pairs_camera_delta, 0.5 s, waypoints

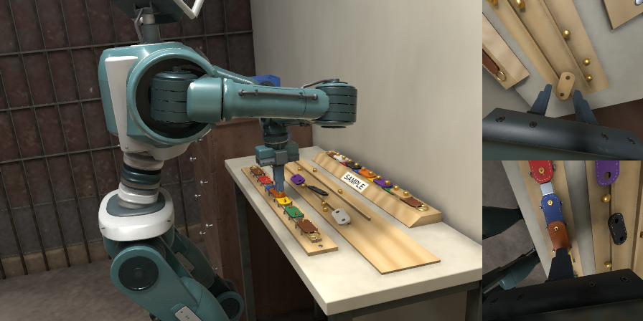R 107 73 1196, 10 95 29, 97 -16 19, 0. L 158 -62 1585, 34 88 33, -81 10 58, 42. Base. Camera 1283, -9 -95 -29

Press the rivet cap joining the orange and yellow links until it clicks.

R: position x=+2 y=+16 z=+3 rotation rx=-0.2 ry=+0.0 rz=+0.2 | L: position x=+7 y=-3 z=+10 rotation rx=+1.4 ry=+2.9 rz=-0.1 | base forward=+0 left=+0 turn_left=+0.0
